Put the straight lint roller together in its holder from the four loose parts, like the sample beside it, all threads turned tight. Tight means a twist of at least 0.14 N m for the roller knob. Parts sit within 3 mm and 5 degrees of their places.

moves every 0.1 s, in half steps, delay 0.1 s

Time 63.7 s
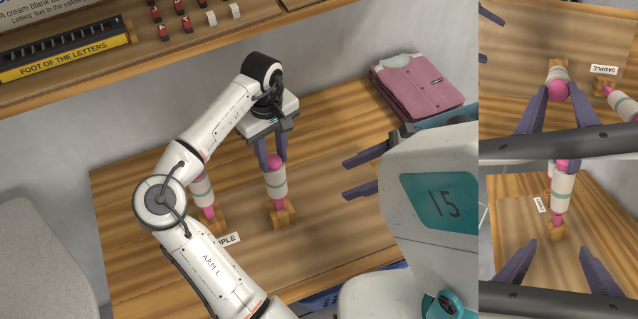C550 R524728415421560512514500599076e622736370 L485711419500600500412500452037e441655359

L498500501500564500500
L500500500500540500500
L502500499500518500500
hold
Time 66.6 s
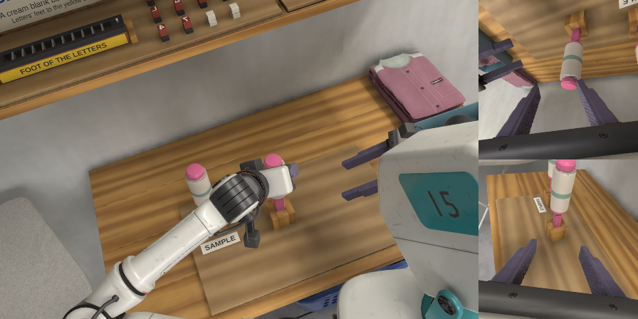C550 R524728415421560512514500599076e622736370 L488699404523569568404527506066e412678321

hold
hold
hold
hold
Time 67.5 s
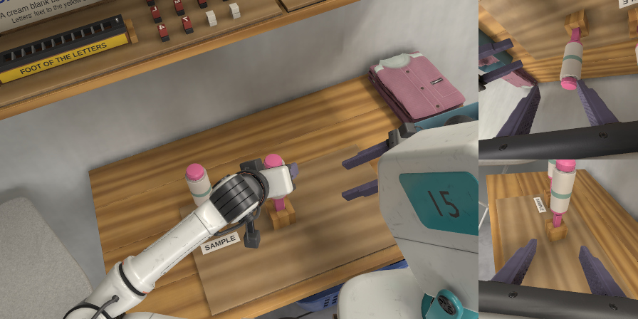C550 R524728415421560512514500599076e622736370 L488699404523569568404527506066e412678321

done
